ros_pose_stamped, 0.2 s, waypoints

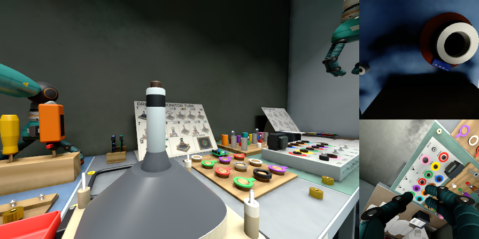R 513 -606 342, 16 -13 -98, 51 86 -3, 19, tips 0 -19 145, 12 18 146, -12 18 146. L 625 389 31, 0 3 -100, 21 -98 -3, 126, tips 0 102 126, 12 -102 129, -12 -102 129. Base. Head -7 2. Camera 183 -11 195, 99 -12 -4, -12 -99 0
right_pose: {position: {x: 0.5131, y: -0.6060, z: 0.3420}, orientation: {x: 0.264, y: 0.959, z: -0.042, w: 0.095}}
right_gripper: {position: 0.0194}
right_thumb: {thumb_x: 0.0000, thumb_y: -0.0189, thumb_z: 0.1454}
right_index: {index_x: 0.0115, index_y: 0.0177, index_z: 0.1464}
right_middle: {middle_x: -0.0115, middle_y: 0.0176, middle_z: 0.1463}
left_pose: {position: {x: 0.6246, y: 0.3886, z: 0.0313}, orientation: {x: -0.994, y: -0.105, z: 0.000, w: 0.016}}
left_gripper: {position: 0.1261}
left_thumb: {thumb_x: 0.0000, thumb_y: 0.1021, thumb_z: 0.1256}
left_index: {index_x: 0.0115, index_y: -0.1024, index_z: 0.1288}
left_middle: {middle_x: -0.0115, middle_y: -0.1024, middle_z: 0.1288}
base: {forward: 0.0000, left: 0.0000, turn_left: 0.000}
head: {pan: -0.121, tilt: 0.036}

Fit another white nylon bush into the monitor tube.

right_pose: {position: {x: 0.5131, y: -0.6057, z: 0.3420}, orientation: {x: 0.264, y: 0.959, z: -0.042, w: 0.095}}
right_gripper: {position: 0.0195}
right_index: {index_x: 0.0115, index_y: 0.0178, index_z: 0.1463}
right_middle: {middle_x: -0.0115, middle_y: 0.0169, middle_z: 0.1463}
left_pose: {position: {x: 0.6240, y: 0.3927, z: 0.0273}, orientation: {x: -0.994, y: -0.105, z: 0.000, w: 0.017}}
left_thumb: {thumb_x: 0.0000, thumb_y: 0.1028, thumb_z: 0.1250}
left_index: {index_x: 0.0115, index_y: -0.1027, index_z: 0.1286}
left_middle: {middle_x: -0.0115, middle_y: -0.1026, middle_z: 0.1286}
base: {forward: 0.0000, left: -0.0003, turn_left: 0.000}
head: {pan: -0.120, tilt: 0.037}
